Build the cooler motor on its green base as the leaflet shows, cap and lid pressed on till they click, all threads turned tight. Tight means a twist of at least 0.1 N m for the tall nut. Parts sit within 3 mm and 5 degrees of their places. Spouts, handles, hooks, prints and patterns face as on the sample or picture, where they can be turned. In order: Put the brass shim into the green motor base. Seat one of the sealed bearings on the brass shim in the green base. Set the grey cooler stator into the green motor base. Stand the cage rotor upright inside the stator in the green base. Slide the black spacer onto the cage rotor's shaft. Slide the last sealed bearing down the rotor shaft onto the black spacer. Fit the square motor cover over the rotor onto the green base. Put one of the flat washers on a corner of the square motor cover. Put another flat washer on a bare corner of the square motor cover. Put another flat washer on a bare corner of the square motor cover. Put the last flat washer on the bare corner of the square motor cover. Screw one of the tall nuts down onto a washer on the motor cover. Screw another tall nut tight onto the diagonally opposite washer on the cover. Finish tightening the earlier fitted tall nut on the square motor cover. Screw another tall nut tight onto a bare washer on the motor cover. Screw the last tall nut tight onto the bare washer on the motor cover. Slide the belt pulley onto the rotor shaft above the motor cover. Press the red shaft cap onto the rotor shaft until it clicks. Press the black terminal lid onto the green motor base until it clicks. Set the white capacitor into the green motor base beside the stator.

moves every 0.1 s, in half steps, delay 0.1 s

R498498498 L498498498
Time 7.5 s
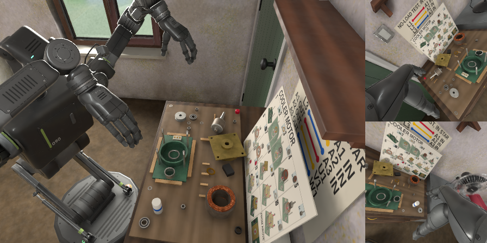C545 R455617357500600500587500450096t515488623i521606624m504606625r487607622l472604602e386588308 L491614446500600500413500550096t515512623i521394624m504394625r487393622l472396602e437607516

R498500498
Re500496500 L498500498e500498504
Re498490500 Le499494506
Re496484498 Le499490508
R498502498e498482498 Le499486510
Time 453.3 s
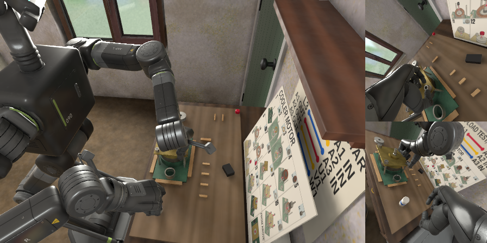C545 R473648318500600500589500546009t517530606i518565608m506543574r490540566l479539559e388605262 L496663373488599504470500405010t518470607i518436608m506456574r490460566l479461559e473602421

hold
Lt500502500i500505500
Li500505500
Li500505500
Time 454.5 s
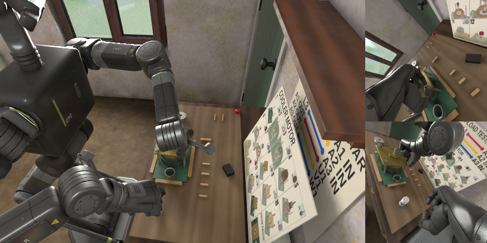C545 R473648318500600500589500545009t517530606i518565608m506543574r490540566l479539559e388605262 L496663373489599504470500405003t518467607i518443608m506456569r490460562l479461556e473602421

L499500504500572500500i502508496m500500497l500500498e514500537
L499500504500598500500m500500497r500499497l500499498
L499500502499612502500e521498569
L499500502500618500500m500499497l500499498
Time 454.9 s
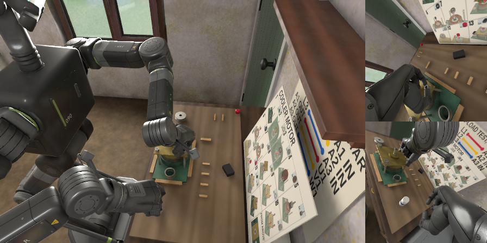C545 R473648318500600500589500546009t517530606i518565608m506543574r490540566l479539559e388605262 L496663373491599508433500426002t518467607i519443608m506456566r491460559l479461553e476601428

L500500500500618500500r499499499
L500500500500618500500
L498500499499620502500
L498500501499618502500r500499499l500499499
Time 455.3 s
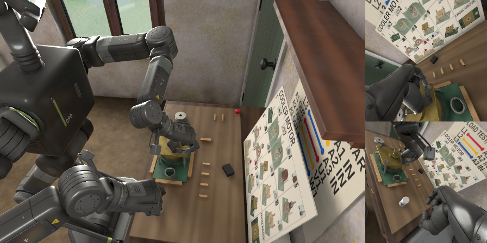C545 R473648318500600500589500546009t517530606i518565608m506543574r490540566l479539559e388606262 L497663373500599513400500497003t518467607i520443608m506455563r490459557l479460552e479599445

L496502501498618499500
L496502501498614499500e494514590
L496500501498608499500
L495500503499596502500
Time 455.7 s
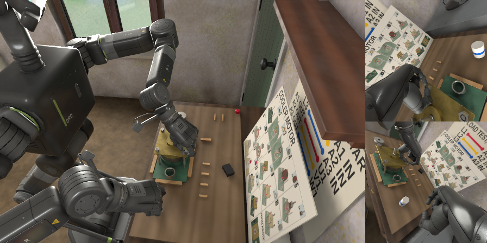C545 R473648318500600500589500545009t517530606i518565608m506543574r490540566l479539559e388606262 L498663373509599509428500570003t518466607i520443608m506455563r490458556l478459551e479601464

L495500503499586502500
L495500503499580502500
L495502503498580501500
L495502503498578501500
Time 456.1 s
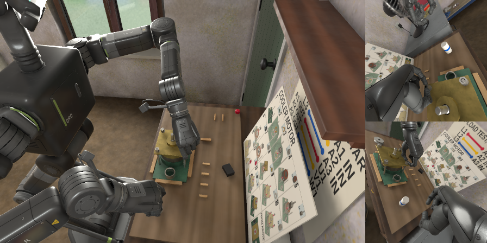C545 R473649318500600500589500545009t517530606i518565608m506543574r490540566l479539559e388606262 L497663372512599503482499598002t518466606i519442609m506455563r490458556l478459551e478603472

L495502503499582502500
L495502503502592501500
L494502505501600502500
L494502505499608502500
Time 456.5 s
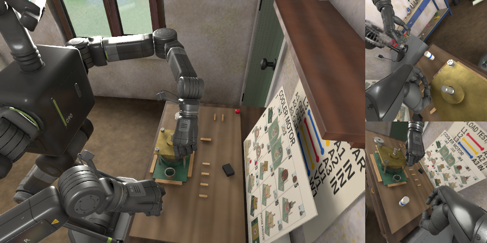C545 R473648318500600500589500545009t517530606i518565608m506543574r490540566l479539559e388606262 L497663372512599496538499592002t518466606i519442609m506455563r490458556l478459551e479613468

L494502505499612502500
L494500505499602502500e501504398
L494500505501584502500
L496500505502552501500t502494497i501509494r500499499
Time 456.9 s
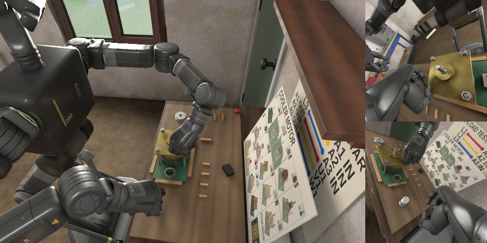C545 R473648318500600500589500545009t517530606i518565608m506543574r490540566l479539559e388605262 L497663371507599489586500550002t517466606i520442609m506455563r490458556l478459551e480618451

L496500505502524501500
hold
hold
hold
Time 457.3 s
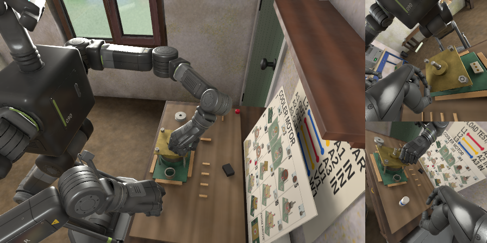C545 R473648318500600500589500546009t517530606i518565608m506543574r490540566l479539559e388605262 L496663371503599488598500521003t517466606i519443608m506455563r490457556l478459551e480617444

Lt501497498i500505497
Lt500499500i500501500
Lt500501500i500499500
Lt500502500i500498500
Lt500503500i500498500
Lt500504501i500497500
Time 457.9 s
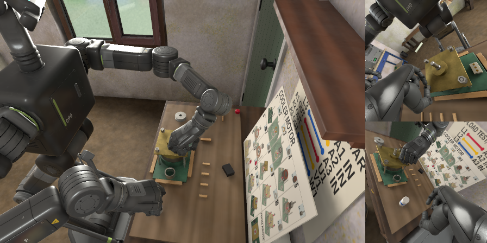C545 R473648318500600500589500546009t517530606i518565608m506543574r490540566l479539559e388605262 L496663372503599488598500521004t517467606i519441609m506455563r490457555l478459550e480617444

Lt500504500i500496500
Lt500501500i499496500m500501505r500501502l500500503
Li499497499m500500506r500502506l500501503
Lm500500506r500501504l501502506
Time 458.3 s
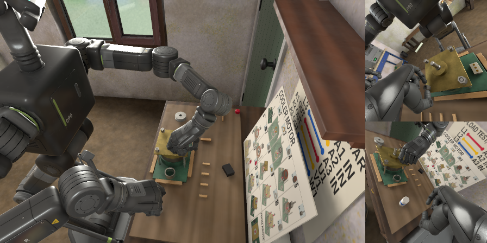C545 R473648318500600500589500545009t517530606i518565608m506543574r490540566l479539559e388605262 L496663372502599488598500521010t517472607i519437609m506456564r490457556l478459551e480617444

Lm500500506r500501507l500501503
Lm500501505
L498498501500488500500m500501504r500501505l500500502
L499498502500460500500e505500541
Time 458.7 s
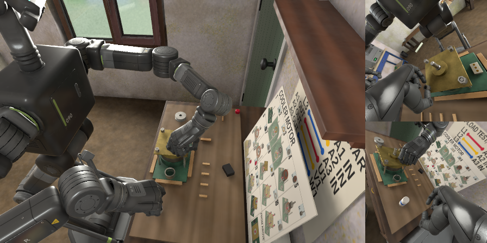C545 R473648318500600500589500545009t517530606i518565608m506543574r490540566l479539559e388605262 L496663372502599488598500521010t517471607i518436608m506456572r490459563l478460556e480617444

L499498502500430500500m500500501
L501498504500402500500l500500502e502494599
L499498504498390499500
L499496504498390499500
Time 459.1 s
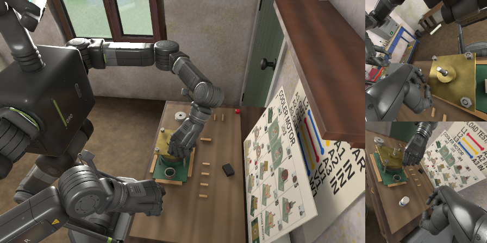C545 R473648318500600500589500546009t517530606i518565608m506543574r490540566l479539559e388606262 L497663372508599492574499567010t517471607i518435608m506457574r490460566l478460558e481617456

L498496499498396499500l501500501e490450570
L498496499498408499500
L499496502498418499500
L499498502498422499500
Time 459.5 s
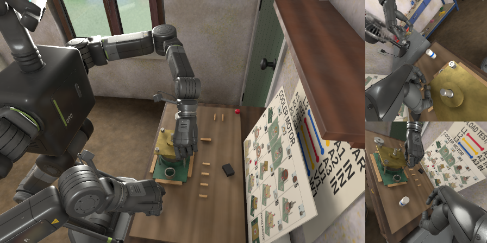C545 R473648318500600500589500545009t517530606i518565608m506543574r490540566l479539559e388606262 L497663372512599498522499598010t517471607i518435608m506457574r490460566l479460559e479609470

L499498504498424499500e495456494
L497498503500424500500e501494488
L499498502500420500500e506522485
L501500502500410500500
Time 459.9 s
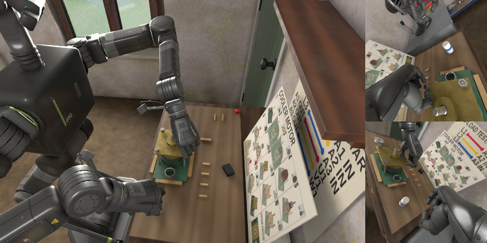C545 R473648318500600500589500546009t517530606i518565608m506543574r490540566l479539559e388605262 L497663373511599505464499593010t517471607i518435608m506457574r490460566l479460559e478601471

L501496502498398499500
L499496502498390499500
L499498502500386500500e506494402
L499498502502382499500
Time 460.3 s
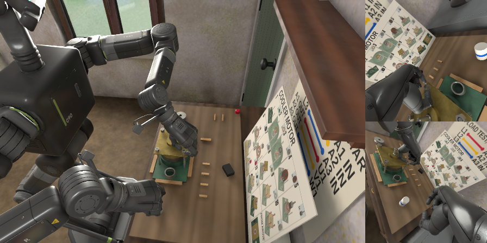C545 R473648318500600500589500546009t517530606i518565608m506543574r490540566l479539559e388605262 L497663373506599509418500557010t517471607i518435608m506457574r490460566l479460559e480604462

L499496504502380499500e495504388
L496498505502378501500e488498392
L496498505502378501500e482494399
L497496503502380501500
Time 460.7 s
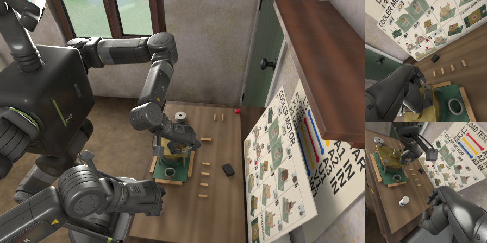C545 R473648318500600500589500545009t517530606i518565608m506543574r490540566l479539559e388606262 L497663373497599511402500480010t517471607i518435608m506457574r490460566l479460559e479604441

L497498503500382500500e478508419
L497500503500394500500e476492433
L497496503500410500500e477476445
L497496503500442500500e484484462
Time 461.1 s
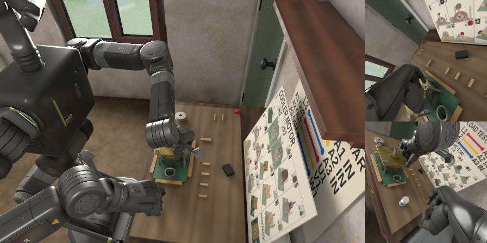C545 R473648318500600500589500545009t517530606i518565608m506543574r490540566l479539559e388605262 L496663373490599506446500416010t517471607i518435608m506457574r490460566l479460559e475604426

hold
hold
hold
L498498501500500500500
hold
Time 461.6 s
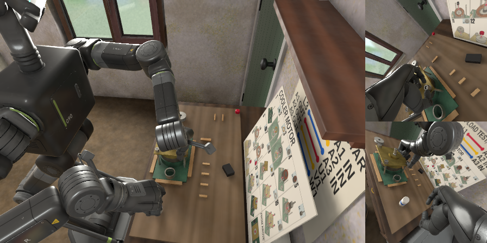C545 R473648318500600500589500546009t517530606i518565608m506543574r490540566l479539559e389606262 L496663373488599504470500405010t517471607i518435608m506457574r490460566l479460559e473602421

Lt500496500i500504500
Lt500495500i500505500
Li500505500
Lt500501500i500505500
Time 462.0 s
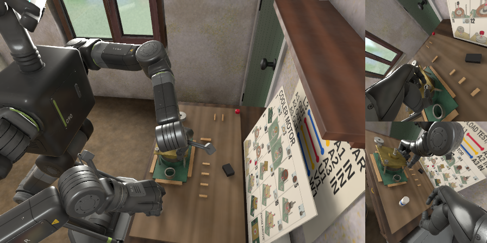C545 R473648318500600500589500545009t517530606i518565608m506543574r490540566l479539559e388606262 L496663373488599504470500405006t517468607i518438608m506457574r490460566l479460559e473602421

Lt501503499i501505500
Li501505500
Lt500498499i500502499
Lt500494498i500503497m500500498r500500498l500500498
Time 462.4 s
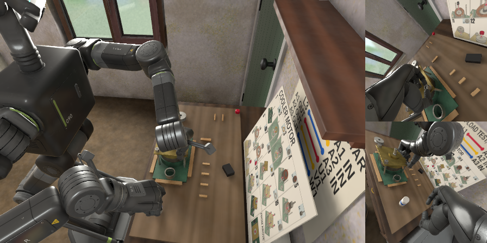C545 R473648318500600500589500545009t517530606i518565608m506543574r490540566l479539559e388606262 L496663373488599504470500405005t518470606i519443608m506457574r490460566l479460559e473602421

Lt500492497i501506495m500500497r500500497
Lm500500497l501500497
Lt501493497i502508496m500500497r500500497
Lm500500497r500500497l501500498
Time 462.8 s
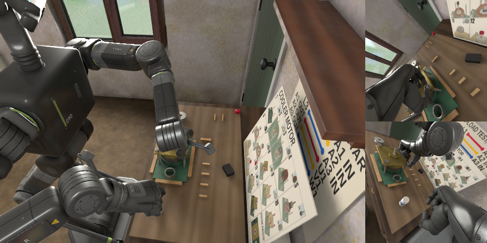C545 R473648318500600500589500546009t517530606i518565608m506543574r490540566l479539559e388606262 L496663373488599504470500405002t518467606i518442608m506457572r490460564l479460558e473602421

L499498504500508500500m500500497l500500498
L501498504500534500500m500500497r500500497l500500498e506500514
L501500502500564500500e512504529
L501500502500594500500m500500497r500500497l500499498e518500551
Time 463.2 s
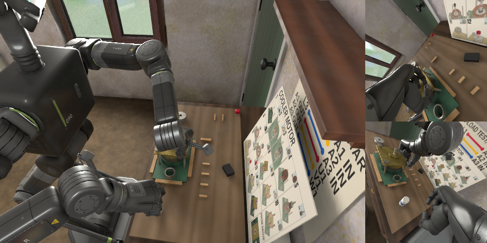C545 R473648318500600500589500545009t517530606i518565608m506543574r490540566l479539559e388606262 L496663373488599504466500406002t518466606i520443608m506456568r490460561l479460555e474602422

L501500502500610500500e522504567
L502500501500616500500m500500497r500499498l500499498
L502500501500618500500e516482582
L500500500500618500500
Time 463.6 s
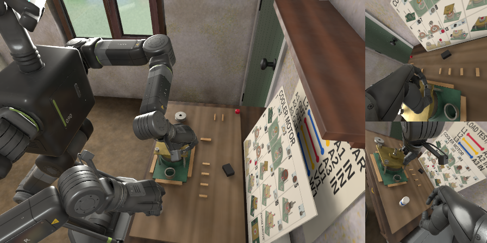C545 R473648318500600500589500546009t517530606i518565608m506543574r490540566l479539559e388606262 L496663373494599511411500454002t518466606i520442608m506456565r491460558l479459553e478602435

L500500500500618500500m500499499r499499499l500499499
L498500499499618502500
L498500499499616502500
L496500499499612502500m500499500r500498499e495510588
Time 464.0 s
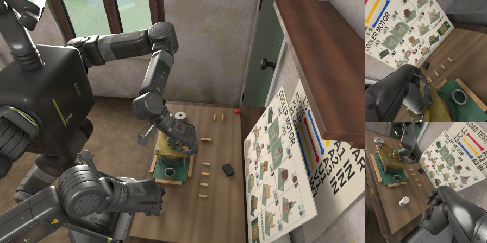C545 R473648318500600500589500546009t517530606i518565608m506543574r490540566l479539559e388605262 L497663373503599512403500524002t518466606i520442608m506456563r490459557l478459552e480599454

L496500501498608499500
L496500501498598499500
L496500501499586502500
L496500501499580502500
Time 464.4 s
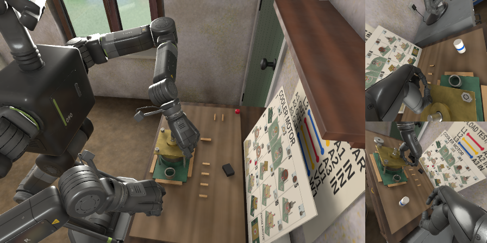C545 R473648318500600500589500545009t517530606i518565608m506543574r490540566l479539559e388605262 L498663373511599506453500589003t518466606i519442608m506455563r490457556l478458551e478602470

L494500500499580502500
L493500502500580500500
L495500503500580500500
L495500503499588502500
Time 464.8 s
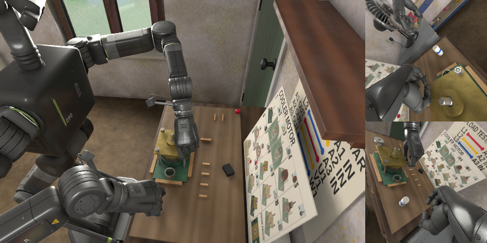C545 R473648318500600500589500545009t517530606i518565608m506543574r490540566l479539559e388605262 L497663372512599500500500600003t518466606i519442608m506455563r490457556l478458551e478607472

L495500503501598502500
L495500503501608502500
L494500505500614500500
L494500505500606500500e503504397
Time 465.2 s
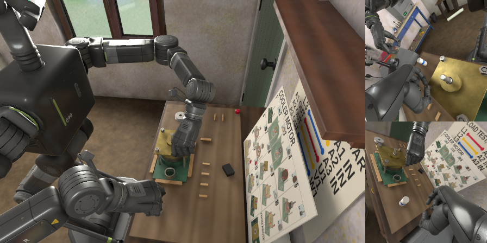C545 R473648318500600500589500545009t517530606i518565608m506543574r490540566l479539559e388605262 L497663372509599493565500576003t518466606i519442608m506455563r490457556l478458551e480617462

L494500505500592500500
L494498505500560500500
L494498505500528500500
hold
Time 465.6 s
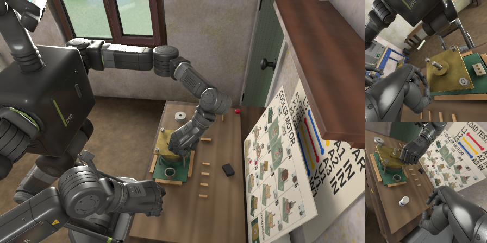C545 R473649317500600500589500545009t517530606i518565608m506543574r490540566l479539559e388606262 L496663371503599488597500524003t518466606i520442608m506455563r490457556l478458551e480617445

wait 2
Lt501495497i500505497
Lt500499499i500501499
Lt500501500i500499500
Lt500502500i500498500
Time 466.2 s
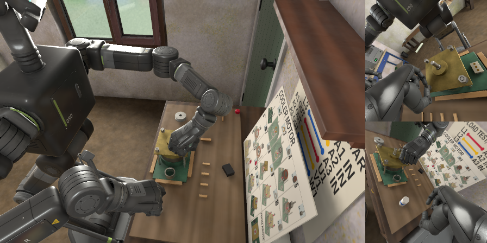C545 R473648318500600500589500546009t517530606i518565608m506543574r490540566l479539559e388606262 L496663371502599487598501521003t517466606i519442608m506455563r490457556l478458551e480617444

Lt500503500i500498500
Lt500503500i500497500
Lt500504500i500496500
hold
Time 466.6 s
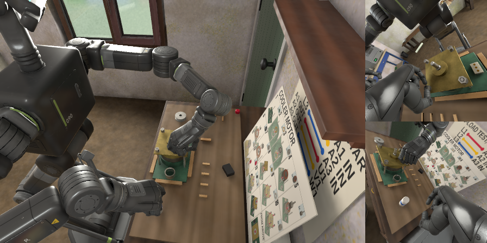C545 R473648318500600500589500545009t517530606i518565608m506543574r490540566l479539559e388606262 L496663372502599488598500521007t517470606i519440608m506455563r490457556l478458551e480617444

Lt500501500i499497500m500501503r500501502l500501502
Lt501498500m500500506r500501504l501502503
L499498502m500500506r500503505l501502506
Lm500500506r500501506l500500504
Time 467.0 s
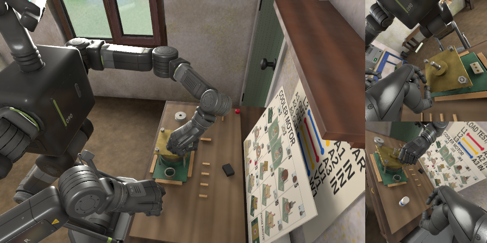C545 R473648318500600500589500545009t517530606i518565608m506543574r490540566l479539559e388606262 L496663372502599488598500521011t517472607i519436608m506455564r490458557l478459552e480617444

L499498502500492500500m500501505l500500503
L499498502500466500500m500501504r500499503l500500502
L499498504500436500500m500501503r500500502e506500566
L499498504500408500500r500500502l500500501
